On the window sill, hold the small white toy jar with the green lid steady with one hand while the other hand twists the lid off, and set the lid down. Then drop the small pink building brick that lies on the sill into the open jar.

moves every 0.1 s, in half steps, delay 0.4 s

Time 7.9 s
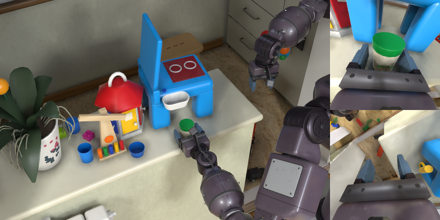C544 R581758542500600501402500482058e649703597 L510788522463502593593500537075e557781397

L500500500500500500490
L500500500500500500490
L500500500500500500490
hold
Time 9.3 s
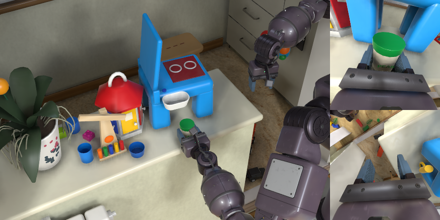C544 R580758542500600501401500484058e648704596 L511788522463502593593500537052e557781397

R463512490498536501500 L571498523e512518509
R463512490500536500500 L579498528500502500500e512522514
R462512489500538500500 L580500530e509524518
R462510489500538500505 L579500528
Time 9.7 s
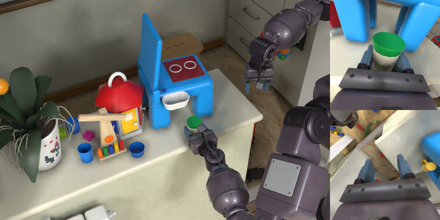C544 R574760540500600500400500504063e644705593 L521787525463502593593500537052e558781397

R464512488500536500500 L572502527
R463512490501536502500 L562504526
R462512489501536502500 L546506518
R467510488500534500500 L533504512
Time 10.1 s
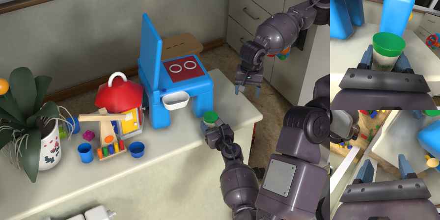C544 R566762538500600500405500532068e637706588 L537787530464502593593500536052e560787401

R478506494500522500500e485518485 L518502508
Re496530500
Re501538506
R492504498500508500504e496534497 L502502499
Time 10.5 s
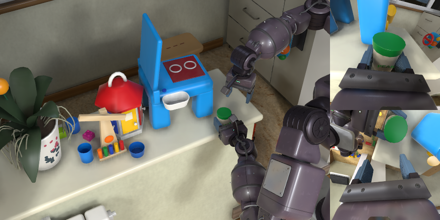C544 R558765535500600500417500555068e632707582 L548787535464502593593500536052e563792405

R477506492500522500500 L504502500
R476508490500524500500e483518482 L504502500
R486506496e491528491
R496504502500504500500e499536498
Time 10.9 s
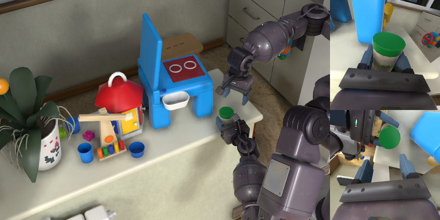C544 R557765535500600500420500560068e631714582 L548788535464502593593500536052e563792405

R498500501500502500500e499536498 L501500502
R489502497500510500500e493524492
R481506494500518500500
R481506494500518500503
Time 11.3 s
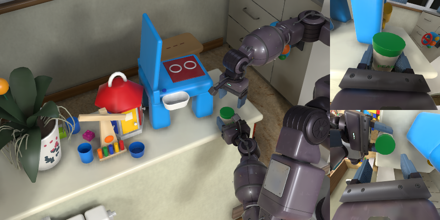C544 R554767534500600500427500568072e629720580 L549788535464502593593499536052e564792406

R488504495501512502500
R495502498
R498500501500502500500
R500500500
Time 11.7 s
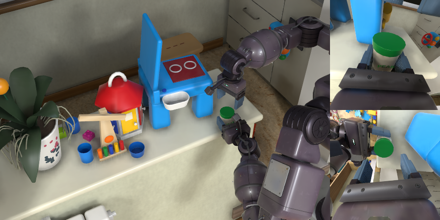C544 R551767533500600500434501575072e626723577 L549788535464502593593500536052e564793406

hold
hold
hold
hold
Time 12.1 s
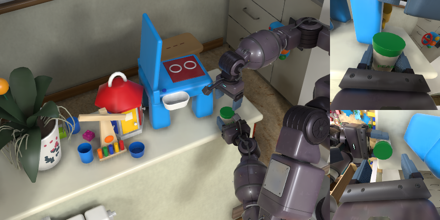C544 R550768533500600500436500577075e626723577 L549788535464502593593500536052e564793406

R499506498
R498512496500500500497
R499524494
R498532492e499530494
R498538492e498536492
R499538494e499528494
R500534496e500520496
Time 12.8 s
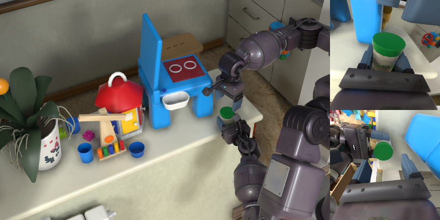C544 R550769532500600500436500577075e626724576 L549788535464502593593500536052e564793406

R501528497
R500520500
R501512502
hold
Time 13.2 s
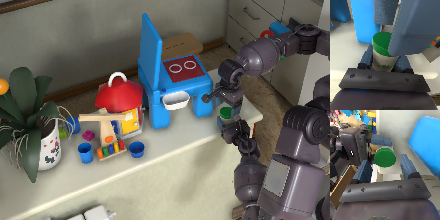C544 R550777531500600500436500577072e626730575 L549788536464502593593500536052e564792406

R500502500
R498500501500500500460
R500500500500498500460
R500500500500500500460
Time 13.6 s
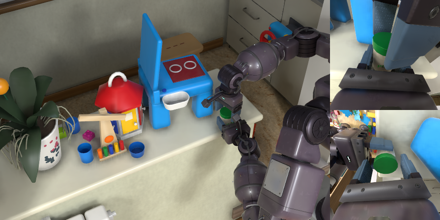C544 R550781531500600500436500577072e626732575 L549788535464502593593500536052e564792406

R500500500500500500460
R499500498500500500460
R499500498500500500490
R502500499500496500490
R502500499500482500490
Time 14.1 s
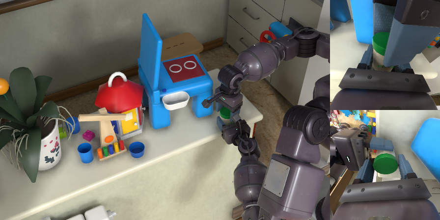C544 R550781531500600500436500577055e626732574 L549788535464502593593500536052e564792406

R500500500500462500500
R500500500499428498500
R500500500499398498500
R502498495499386498500 L499500503498504501490
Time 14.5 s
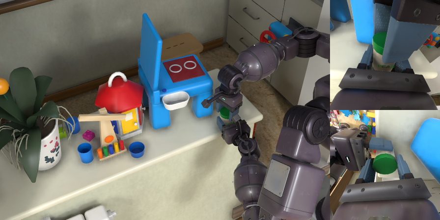C544 R550781531500600500435500576054e626732575 L549788535463502593593500537052e565793406

R504498495500382500500e499504498 L502500504498506501490
R503500496499384498500 L500502504498506501490
R502500495501386497500 L499502503
R500498496501388497500
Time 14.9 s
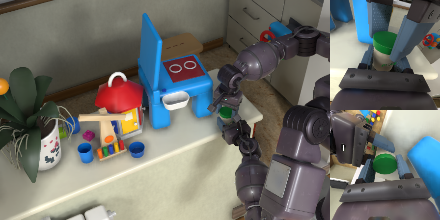C544 R549781531500600500406500534054e626730575 L549788535461501592592499539050e566794406

R502498495499388498500e498508496
R502500495499390498500
R500500496499390498500
R500498496501388497500
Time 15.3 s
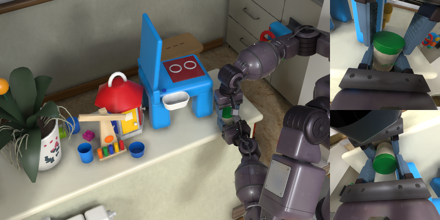C544 R549781531499600500412500453054e626729575 L549788535463501593593499537050e566793405

R502498495501392497500e498506496
R502500495499410498500
R502500495499434498513
R500498496500464500500
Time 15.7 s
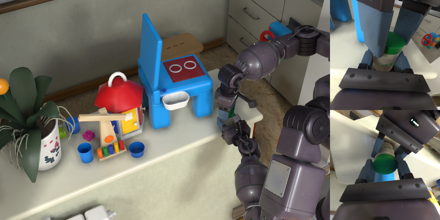C544 R549781531499600500471500404054e626729575 L549788535463501593593499537050e565793405

R501500493
hold
R499500498501500497500
hold
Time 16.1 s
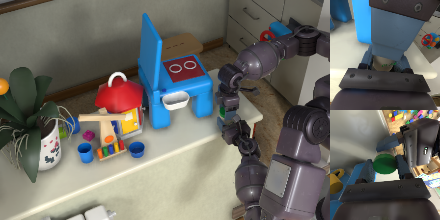C544 R550780531499600500528500404054e626730575 L549788535463501593593499537050e566793405

R500500500500506500500
R501500502500536500500
R501500502500570500500e502512499
R500500500500596500500
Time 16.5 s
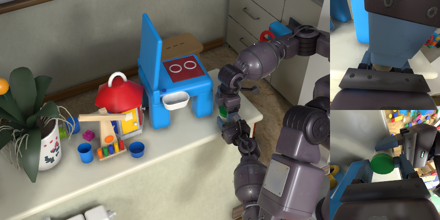C544 R550780530500600500530500405067e625730574 L549788535463502593593500537050e564793406

R500500500500608500500
R500500500500612500500
R500500500500614500500
R500500500500614500500e501516497
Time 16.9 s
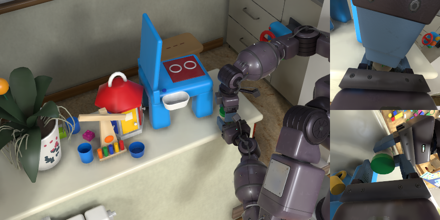C544 R550780531500600500497500400067e626732574 L549788535463502593593500537050e564792406

R500500500500614500500
R500502500500614500500
R500500500500614500500
R500500500501614502500e500520496
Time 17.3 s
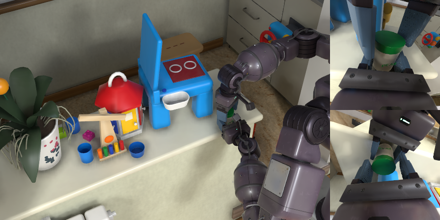C544 R550780531500600500425500434067e626734574 L549788535463502593593500537050e564792406

R500500500501612502500
R500502500500606500500
R500500500500594500500
R499500498500560500500
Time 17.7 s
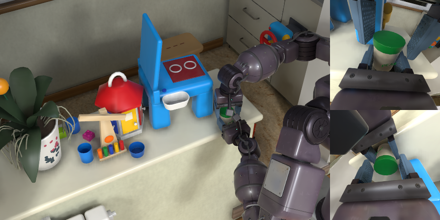C544 R550780531500600500401500512067e626737574 L549788535463502593593500537050e564792406

R500500500
hold
R501500502500500500460
R500500500500500500460
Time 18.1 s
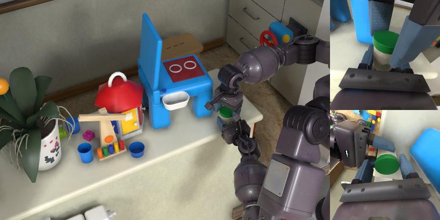C544 R550780531500600500433500574067e626740573 L549788535463502593593500537050e564793406

R500500500500500500460
hold
R502500495499498498460
R502500495499498498490
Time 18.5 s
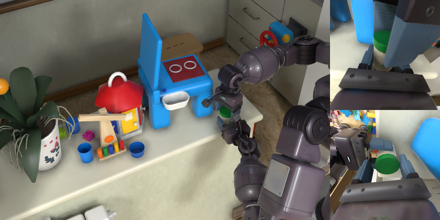C544 R550780531500600500436500577066e627740573 L549788535463502593593500537050e564792406

R503500496500496500490
R503500496500482500490
R503500496499460498500
R502500495499430498500
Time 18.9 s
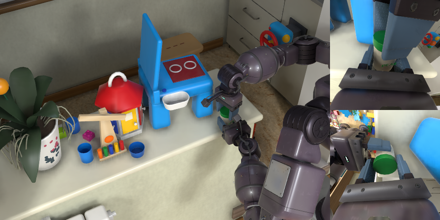C544 R549780531500600500436500577054e626740573 L549788535464501593593500536050e565793405

R503500496499404498500e498490501
R503500496499392498500
R501498497499388498500
R501498497499388498500
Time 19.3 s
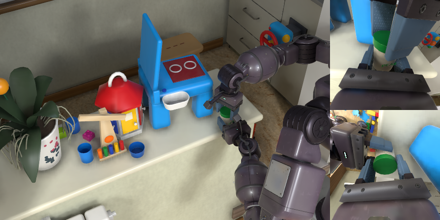C544 R549780531499600500418499557054e626738573 L549788535463501593593500537050e565793405

R501498497499388498500
R501498497501388497500e497490499
R500498496501388497500
R500498496499390498500
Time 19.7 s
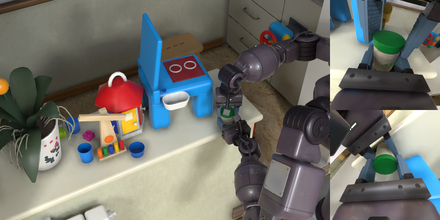C544 R549780531499600500402499482054e626735574 L549788535463502593593499537050e564792406

R500498496499390498500
R500498496501388497500
R500498496501392497500
R500498496501410497500e495496496
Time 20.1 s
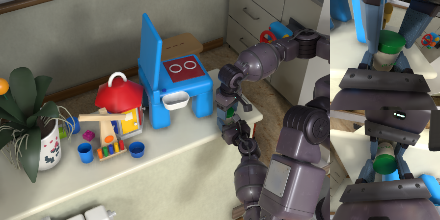C544 R550780531499600500444499417054e626733575 L549788535463502593593498537050e565793405

R499498494500434500500
R499494494498464501500
R499488494
hold
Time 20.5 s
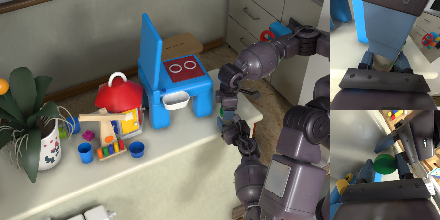C544 R550780531500600501515501401054e626730575 L549788535463501593593499537050e565793405

hold
hold
hold
R500496500
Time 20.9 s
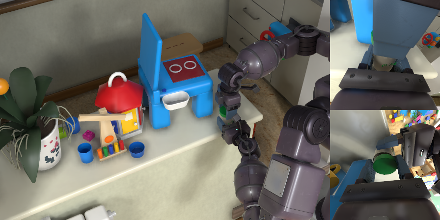C544 R550778530500600500530500405054e625730575 L549788535463502593593500537050e564792406

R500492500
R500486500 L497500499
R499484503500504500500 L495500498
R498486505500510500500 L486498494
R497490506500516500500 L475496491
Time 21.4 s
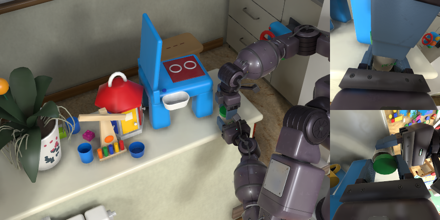C544 R550778531500600500530500405054e625729575 L549788535463502593593500537050e564793406

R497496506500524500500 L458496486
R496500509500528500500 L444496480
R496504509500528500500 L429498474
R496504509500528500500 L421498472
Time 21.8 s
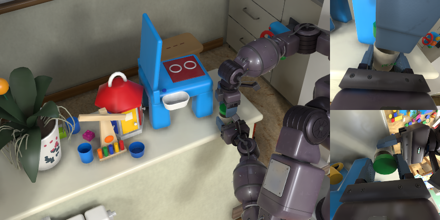C544 R549775531500600500526500403055e626728575 L547788535464502593593500536050e562791405

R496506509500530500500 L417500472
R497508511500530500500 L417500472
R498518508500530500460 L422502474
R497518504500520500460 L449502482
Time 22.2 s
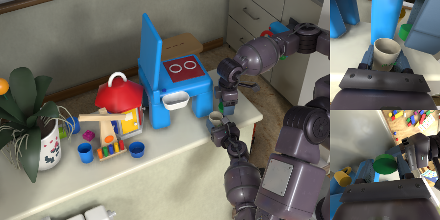C544 R549775533500600500506500400056e626728575 L534787530464502593593500536050e558784400

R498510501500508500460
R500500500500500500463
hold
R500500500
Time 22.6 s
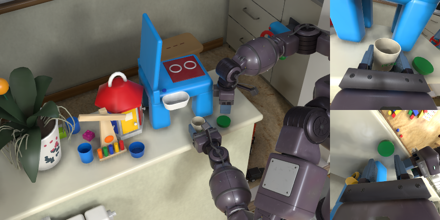C544 R548778535500600500484500401044e626730575 L518787525464502593593500536050e556781397

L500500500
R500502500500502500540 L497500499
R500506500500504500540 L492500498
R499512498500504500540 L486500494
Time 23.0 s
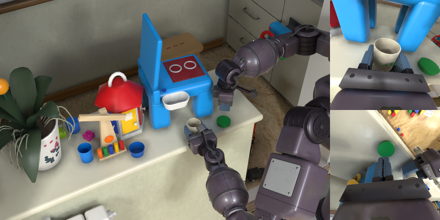C544 R548778535500600500484500401000e626730575 L517787524464502593593500536050e557781397

R499518498500506500540 L480500493
R501524497500510500540 L477500492
R502528499500512500540 L476502493
R502530499500512500529 L481504494
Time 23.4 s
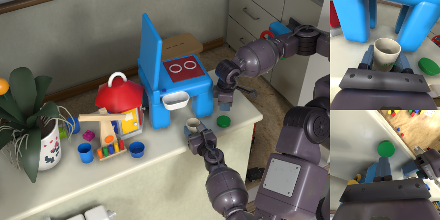C544 R548779535500600500482500402000e626731575 L516787524464502593593500536050e556781397

R499530498500510500500 L487502498
R501530497500508500509 L495502498
R501530497502506499500
R499530498500504500500 L500500500500500500524
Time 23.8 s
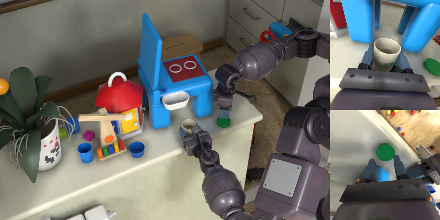C544 R548784534500600500475500403057e626734574 L511787522464502593593500536050e556780397

R499528498500502500500 L500500500
R501526502
R501518502
R500510500
